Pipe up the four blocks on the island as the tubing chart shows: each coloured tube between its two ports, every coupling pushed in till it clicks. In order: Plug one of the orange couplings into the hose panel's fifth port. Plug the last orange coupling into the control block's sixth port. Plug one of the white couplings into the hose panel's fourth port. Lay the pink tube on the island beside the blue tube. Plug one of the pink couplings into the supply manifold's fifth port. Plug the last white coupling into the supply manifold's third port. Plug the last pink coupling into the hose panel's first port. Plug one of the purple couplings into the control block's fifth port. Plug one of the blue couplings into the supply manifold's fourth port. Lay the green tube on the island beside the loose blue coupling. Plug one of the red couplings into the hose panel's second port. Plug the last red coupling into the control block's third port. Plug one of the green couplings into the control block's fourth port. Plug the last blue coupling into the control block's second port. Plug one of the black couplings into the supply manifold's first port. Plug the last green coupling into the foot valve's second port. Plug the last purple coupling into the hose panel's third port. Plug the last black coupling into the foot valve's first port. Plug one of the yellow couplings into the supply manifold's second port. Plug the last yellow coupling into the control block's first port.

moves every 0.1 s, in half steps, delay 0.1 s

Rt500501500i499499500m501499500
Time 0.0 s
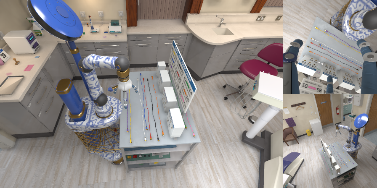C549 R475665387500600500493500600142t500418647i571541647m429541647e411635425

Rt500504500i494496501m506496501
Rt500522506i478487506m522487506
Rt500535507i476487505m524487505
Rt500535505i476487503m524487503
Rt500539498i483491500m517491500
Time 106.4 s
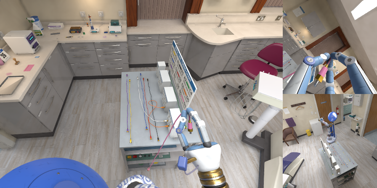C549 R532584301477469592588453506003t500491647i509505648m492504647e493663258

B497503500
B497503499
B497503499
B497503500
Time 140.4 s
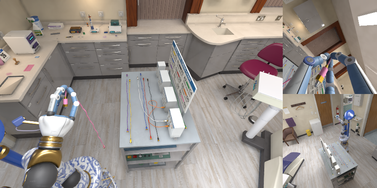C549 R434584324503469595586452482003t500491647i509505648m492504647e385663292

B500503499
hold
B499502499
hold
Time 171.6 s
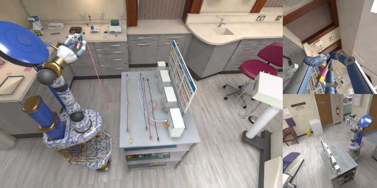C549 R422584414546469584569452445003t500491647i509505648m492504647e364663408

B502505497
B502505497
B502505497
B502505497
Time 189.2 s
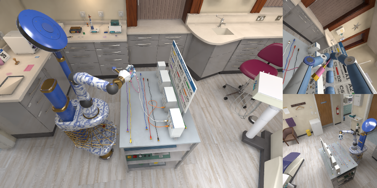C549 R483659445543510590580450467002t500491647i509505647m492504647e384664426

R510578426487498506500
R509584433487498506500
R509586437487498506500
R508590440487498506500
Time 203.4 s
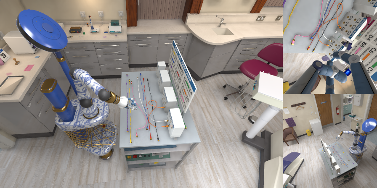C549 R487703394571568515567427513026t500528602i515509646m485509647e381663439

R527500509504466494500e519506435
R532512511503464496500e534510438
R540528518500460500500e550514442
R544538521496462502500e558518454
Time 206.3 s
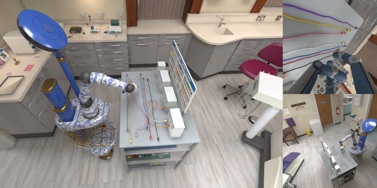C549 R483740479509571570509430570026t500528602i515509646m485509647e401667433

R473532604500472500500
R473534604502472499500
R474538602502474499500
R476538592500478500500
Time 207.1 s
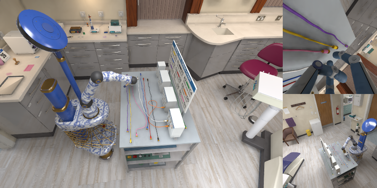C549 R472756516486571569486430570026t500528602i515509646m485509647e417674440

hold
R501500497
R502504499
R503516501500504500500
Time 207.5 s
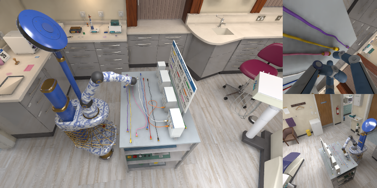C549 R472757516487571569487429570026t500528602i515509646m485509647e417674440

R504528503500508500500
R503532501
R500528500
R502516499
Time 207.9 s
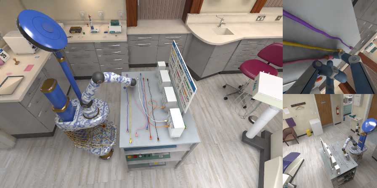C549 R473762516489571570489429570026t500528602i515509646m485509647e419675440

hold
Ri501497500m500496499
Ri502494501m500494499
Ri493491500m508491499
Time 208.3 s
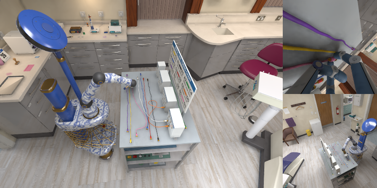C549 R473764516489571570489429570027t500528602i514511646m485511647e420676439

Ri486487493m516487491
hold
Ri489489492m510490492
Ri490490493m508492494
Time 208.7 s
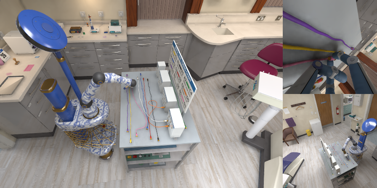C549 R473763516489570570489429569021t500528602i512508647m489507646e420676439

Ri491490494m508493495
Rm507493496
hold
hold
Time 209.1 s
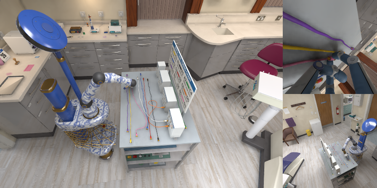C549 R473763517489570570489429569021t500528602i512508647m489507646e420676439

hold
R501504497t500500499
R501500497
hold
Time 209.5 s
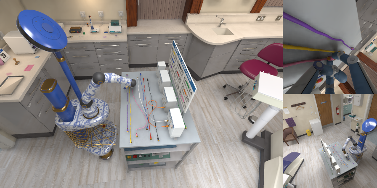C549 R473763517489570570489429569020t500528602i512507646m489506646e419676439

Rt500500501i491493495m508495496
Rm508496496
hold
Ri494498499m508498498
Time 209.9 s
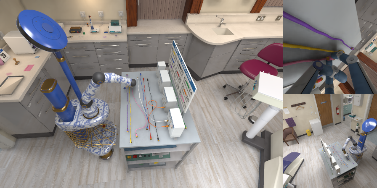C549 R473763516489570570489429570020t500528602i512505646m489504645e419675439

Ri484493492m516494493
Rt500500499
Rt500500498i483492491
R500504500
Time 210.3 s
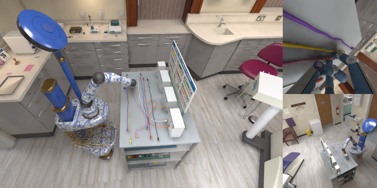C549 R473763516489571570489429570019t500528601i511505647m489504646e419675439

hold
R500504500t500500501
hold
hold
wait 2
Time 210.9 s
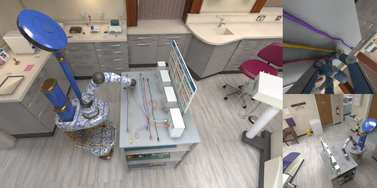C549 R473763516489571570489429570019t500528602i511504647m489504646e419675439

R500484500500504500500t500500501
R504464498500510500500t500500499
R511456495500518500500i484497492m516498493
R520462490500528500500t500500499
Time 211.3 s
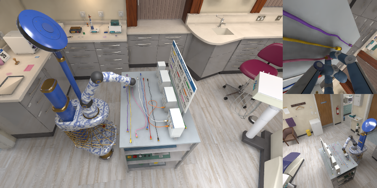C549 R473758516493571571493429570018t500528601i511501646m489500646e416674439

R530472488500534500500
R537476484500536500500t500500501
R541480484500536500500
R539482485500536500500
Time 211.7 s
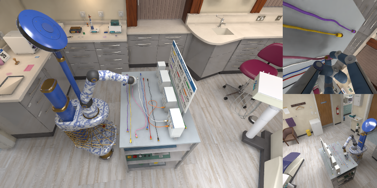C549 R481752513510571570510429570018t500528601i511501646m489501646e409670439

R540484487500536500500
R542486486499538498500
R542488486499538498500
R542490486500536500500
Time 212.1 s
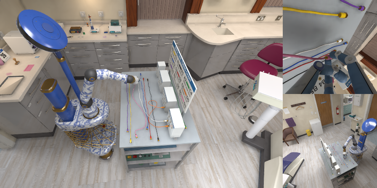C549 R490749510528571565529429565017t500528602i511501646m489501646e406669440

R543494488500536500500
R545496487499538498500
R543498488499538498500
R543498488500536500500
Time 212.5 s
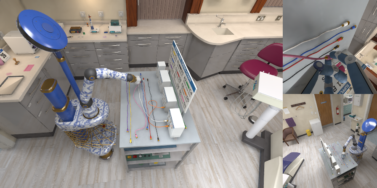C549 R500748507545571555545429555018t500528602i511501646m489501646e405669442

R545500487500536500500
R545500487499536498500
R546496489499538498500
R546496489499538498500
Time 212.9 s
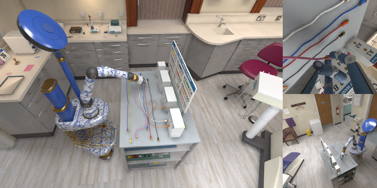C549 R510748504557571541558429541018t500528602i511501646m489501646e406670448

R546496489497536499500
R546494489497536499500
R547494490499538498500
R547494490499538498500
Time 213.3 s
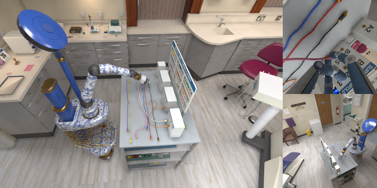C549 R520747501566571525567430525018t500528602i511501646m489501646e407673459

R547494490499536498500
R545496491499532498500
R547504495499522498500
R546510498497510499500
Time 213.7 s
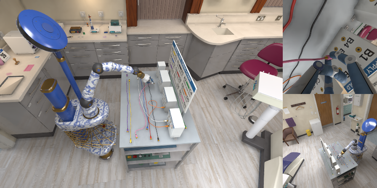C549 R530746499570571508571430507018t500528602i511501646m489501646e410679473

R530508498
hold
hold
hold
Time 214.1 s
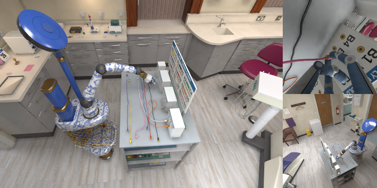C549 R535747499570571506571430506017t500528602i511501646m489501646e415684476

Rt500500499i491500496m510500495
Ri482497489m517497489
Rm517497490
Rt500500501
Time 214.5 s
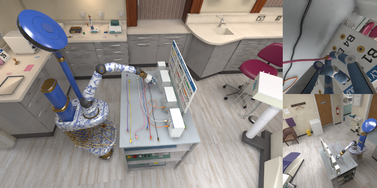C549 R535747499570571506571429506017t500528601i511501645m489500645e415684476

Ri483497491m517499491
hold
hold
hold
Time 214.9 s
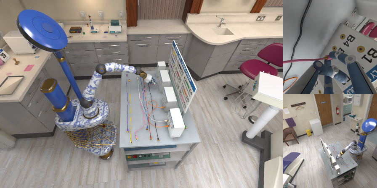C549 R535747499570571506571429506018t500528602i511500645m489500645e415684476

hold
hold
hold
hold
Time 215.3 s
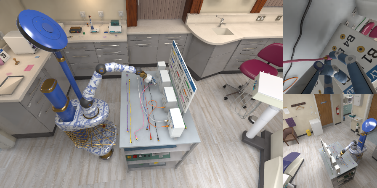C549 R535747499570571506571429506018t500528602i511500645m489500645e415684476

R505518506502496499500
R512534512502494499500
R517536512499494498500
R516526510
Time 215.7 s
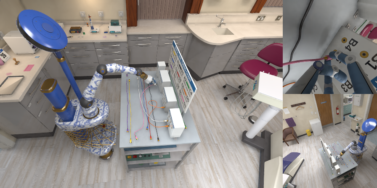C549 R538752501571570508570429509018t500528602i511500645m489500645e418686476

R516512505
R517504503
R523500502
R529498499
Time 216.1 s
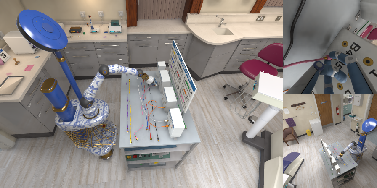C549 R541754502571570508570429509017t500528602i511500645m489500645e421688477

R521498501
hold
R507502501
hold
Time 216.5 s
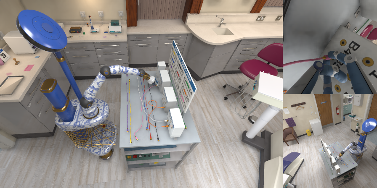C549 R544754502571570508570429509018t500528602i510497644m489496643e424691477

hold
hold
R510500502
R514498502
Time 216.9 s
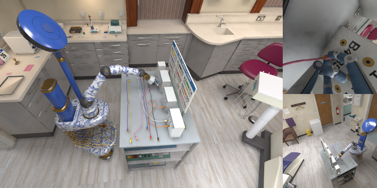C549 R544754502571570508570429509018t500528602i510496643m489496643e424691477

R516498501
R516500501
hold
hold
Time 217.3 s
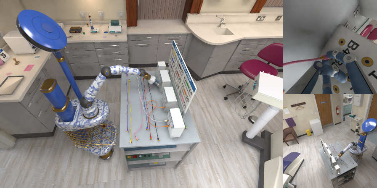C549 R545753502570571508570429509020t500528602i510493642m489493642e425692477

hold
Ri479505489m523504488
Rm524505487
Ri478506489
Rm524505488
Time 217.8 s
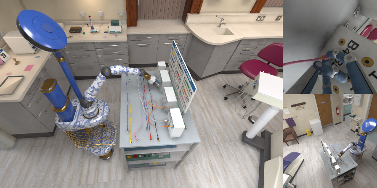C549 R545753502570571508570429509020t500528602i511493641m489493641e425692477

hold
hold
hold
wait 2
R514500502502502499500
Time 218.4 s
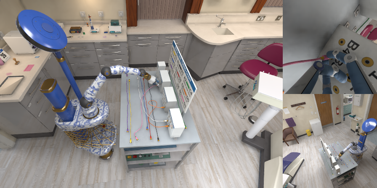C549 R545753502570571508570429509020t500528602i511493641m489493641e425692477

R519500502502504499500
R521500503
R521500503
hold
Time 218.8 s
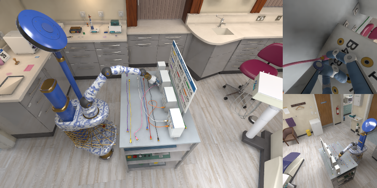C549 R547753503570571508570429507021t500528602i511492641m489492640e426693477

hold
R513500500
hold
R512500501
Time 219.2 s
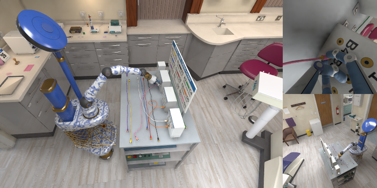C549 R547753503570571507571430507021t500528602i511492641m489491640e427694477

R500502500
R488502499
R479502497
R474500497
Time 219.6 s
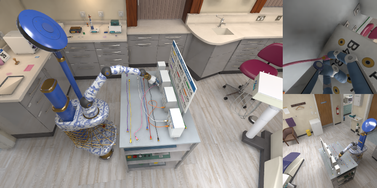C549 R545754502571570508570429507018t500528602i511499644m489498643e424691477

R479496499
hold
R491494500
hold
Ri497501497m504501497
